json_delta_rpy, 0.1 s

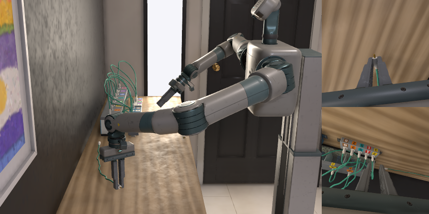R 517 -501 173, 69 18 -70, -26 97 0, 22. L 685 285 69, -2 4 -100, 86 51 1, 13. Base. Camera 537 1723 827, -1 -96 -29, -100 1 1

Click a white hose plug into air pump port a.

{"left": {"position": {"x": -22.8, "y": -0.8, "z": -1.6}, "rotation": {"roll": 1.5, "pitch": 0.6, "yaw": -1.0}, "grip": 0.08}}
